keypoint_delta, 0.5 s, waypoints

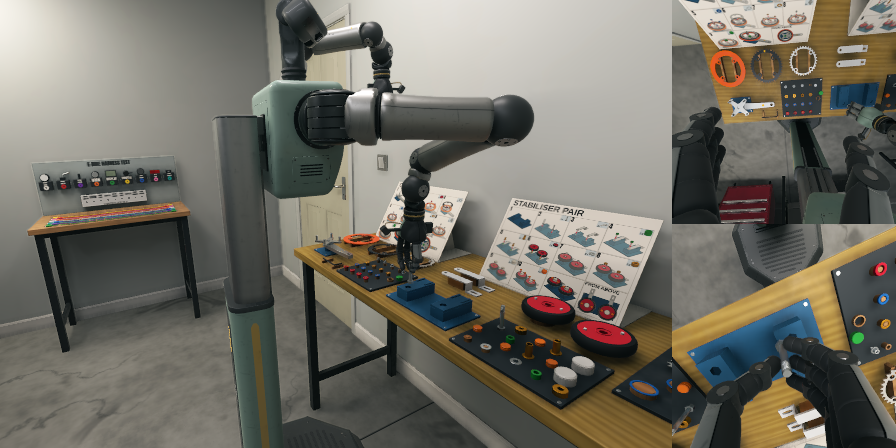R 212 387 1011, -2 100 6, -19 -6 98, 6, tips 0 -12 145, 23 8 145, 0 12 147, -23 8 145. L 166 -33 1355, 0 100 0, 36 0 -93, 126, tips 0 76 145, 23 -74 147, 0 -74 147, -23 -74 147. Base. Camera 495, -1 24 97, 100 3 0

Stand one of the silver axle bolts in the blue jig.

R494506512500499506503500494t500501500i500502501m500496499r500502501 L499500499501499500501499500 B500500500
